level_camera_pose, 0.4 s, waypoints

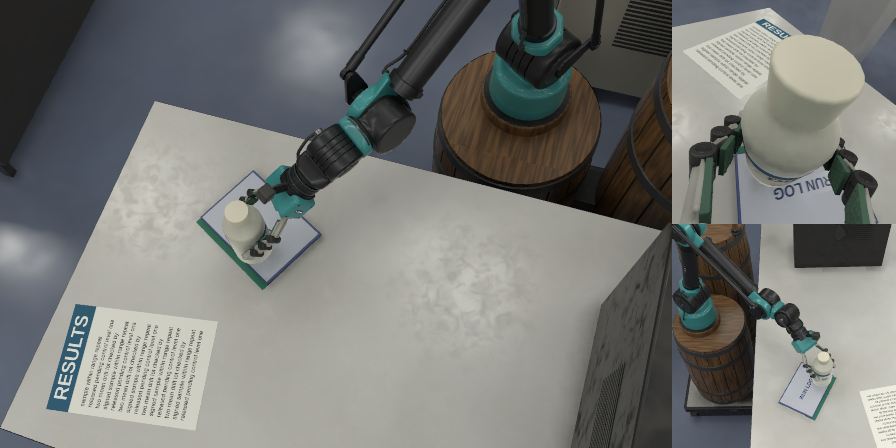R -284 1313 530, -72 62 -32, -40 1 92, 74. Camera 1441, -8 92 38, 100 8 0
R429828382428562468460501592074

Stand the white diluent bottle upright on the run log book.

R429833398426562474467500595064
